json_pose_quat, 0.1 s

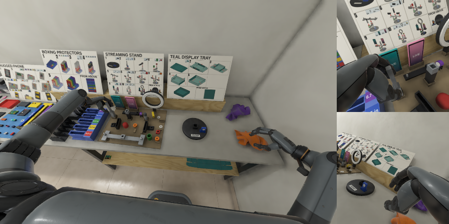R 430 -404 183, 32 49 -81, 82 28 49, 36, tips 17 20 124, 26 73 125, 6 73 125, -15 73 121. L 611 481 118, 0 -37 -93, -100 1 0, 41, tips 17 -18 123, 26 -76 125, 6 -76 125, -13 -40 67. Head 6 50. Camera 127 8 710, 64 7 -77, 10 -99 0
{"right": {"position": [0.430, -0.404, 0.183], "rotation": [0.001, -0.515, -0.800, -0.309], "gripper": 0.036, "thumb": [0.017, 0.020, 0.124], "index": [0.026, 0.073, 0.125], "middle": [0.006, 0.073, 0.125], "ring": [-0.015, 0.073, 0.121]}, "left": {"position": [0.611, 0.481, 0.118], "rotation": [0.134, 0.689, -0.699, 0.134], "gripper": 0.041, "thumb": [0.017, -0.018, 0.123], "index": [0.026, -0.076, 0.125], "middle": [0.006, -0.076, 0.125], "ring": [-0.013, -0.040, 0.067]}, "head": [0.102, 0.873]}

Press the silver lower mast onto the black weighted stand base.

{"right": {"position": [0.430, -0.404, 0.182], "thumb": [0.017, 0.021, 0.124]}, "left": {"position": [0.611, 0.480, 0.118], "rotation": [0.133, 0.690, -0.699, 0.133], "ring": [-0.013, -0.040, 0.066]}}
